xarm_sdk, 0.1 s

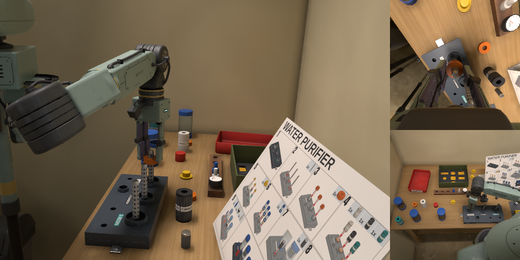R 516 -38 122, 0 0 -100, 77 -64 0, 36. Base. Camera 437 -935 459, 20 94 -29, 98 -20 4
arm.set_servo_cartesian([516.2, -37.9, 121.9, 179.8, 0.1, 50.5])
arm.set_gripper_position(256)
base.move(0.0, 0.0, 0.0)

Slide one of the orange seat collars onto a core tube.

arm.set_servo_cartesian([516.3, -38.2, 91.2, 179.7, -0.1, 50.5])
arm.set_gripper_position(0)
